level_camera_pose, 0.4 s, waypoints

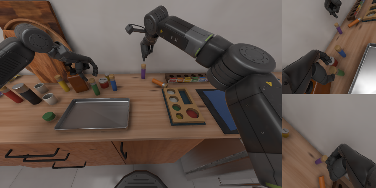R 21 250 543, 0 100 -1, -21 1 98, 0, tips 21 44 80, 17 48 125, 6 44 74, -10 40 66, -22 39 60. L -263 280 411, 0 100 0, -50 0 -87, 38, tips 15 -20 124, 24 -73 125, 6 -73 125, -10 -40 63, -22 -40 57. Base. Head 0 37. Camera 411, 0 71 71, 100 0 0
R505562386500600499479501598000t500500500i500500500m500500500r500500500l500500500 L434570353500600500450500413038t500500500i500500500m500500500r500500500l500500500 B500500500 E500500

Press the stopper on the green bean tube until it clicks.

R505563386m500499500r499500500 L434567353500600500450500414038r500500503l500500502 E501500
